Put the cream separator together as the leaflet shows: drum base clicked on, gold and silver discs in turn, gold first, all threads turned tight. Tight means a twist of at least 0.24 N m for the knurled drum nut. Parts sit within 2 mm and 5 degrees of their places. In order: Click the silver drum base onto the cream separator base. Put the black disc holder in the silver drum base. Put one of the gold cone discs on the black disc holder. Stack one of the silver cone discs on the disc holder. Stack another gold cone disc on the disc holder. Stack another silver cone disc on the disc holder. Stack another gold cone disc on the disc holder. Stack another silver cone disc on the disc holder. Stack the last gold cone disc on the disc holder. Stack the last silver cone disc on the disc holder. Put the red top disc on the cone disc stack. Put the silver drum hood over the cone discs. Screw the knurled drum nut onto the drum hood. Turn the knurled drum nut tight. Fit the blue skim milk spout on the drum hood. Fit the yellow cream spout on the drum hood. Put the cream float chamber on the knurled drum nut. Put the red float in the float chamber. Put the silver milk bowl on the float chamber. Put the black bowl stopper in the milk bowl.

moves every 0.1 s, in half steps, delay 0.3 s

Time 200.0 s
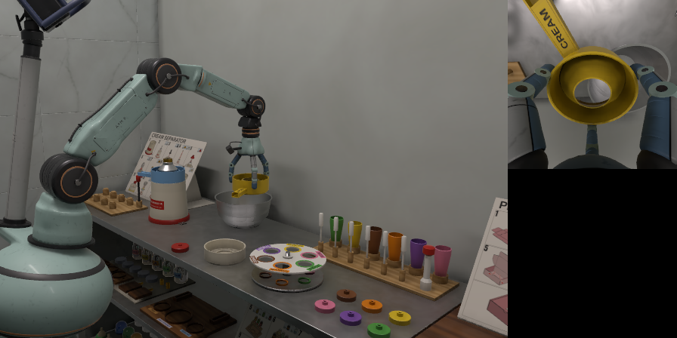C512 R492591661501600500476500597118t500433648i558533648m441533648e427503606

R412458542500478500500
R412458544500478502500
R412458546500478502500
R412460544500478502500
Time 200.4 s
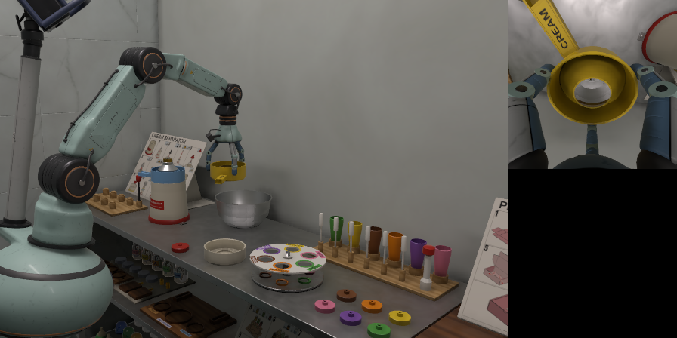C512 R473582670501600500460500591118t500433648i558533648m441533648e417497605

R414460542500478502500
R414460542500478502500
R410458546500476502500
R410460546500476500500
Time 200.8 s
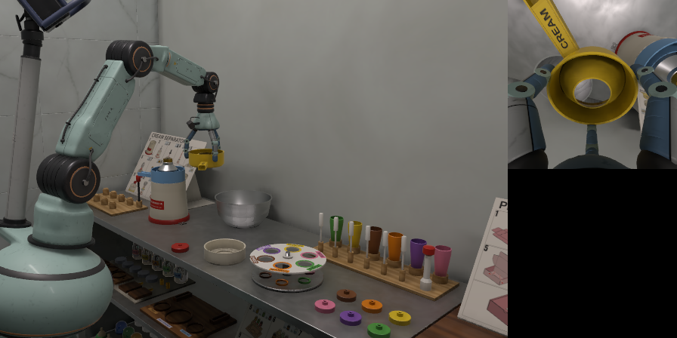C512 R453573680500600500445500583118t500433648i558533648m441533648e409494606

R412466544500478500500
R418488540500476502500
R428510536500472502500
R456526522500478502500
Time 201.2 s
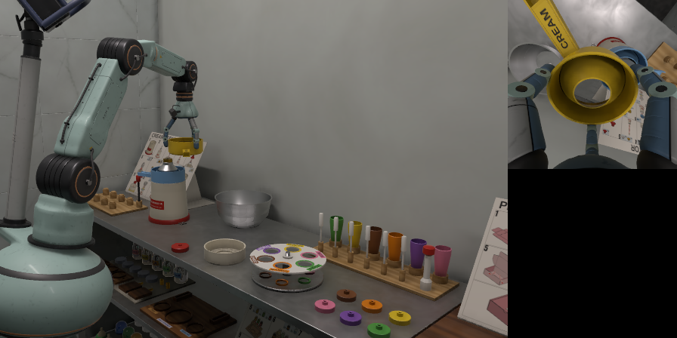C512 R433564689501600500431501572118t500433648i558533648m441533648e402493609

R482530510500486502500
R496522502500492500500i464479498m539480498
R500510500
R500502500
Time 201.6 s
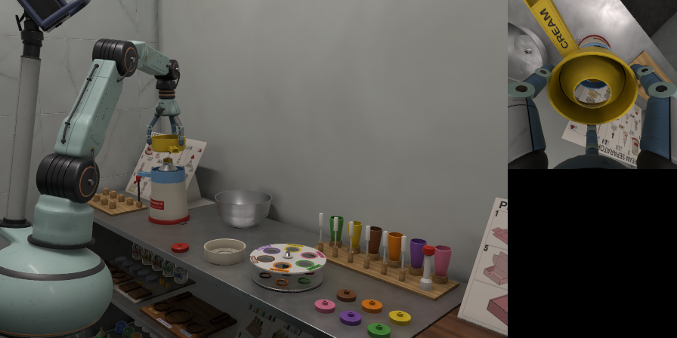C512 R420567696500600500419500559118t500433648i558533648m441533648e400494612

hold
hold
R500500500
hold
